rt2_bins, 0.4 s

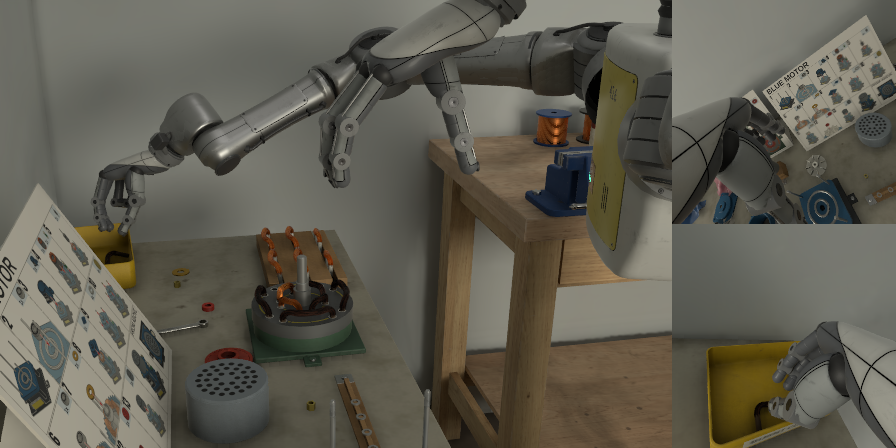R 899 -167 90, 15 29 -95, 97 -23 9, 17, tips 16 34 134, 25 68 135, 7 67 135, -11 43 71. L 367 350 375, 0 0 -100, -92 -39 0, 104, tips 9 10 133, 25 -112 135, 6 -113 135, -11 -113 131. Base. Camera 321 1020 566, 15 -92 -35, -99 -16 0

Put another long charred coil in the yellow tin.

0 63 168 136 116 153 159 212 128 128 128 128 127 128 128 128 128 128 128 128 128 128 128 128 128 128 0 128 128 128 128 128 128 128 128 128 128 128 128 128 128 128
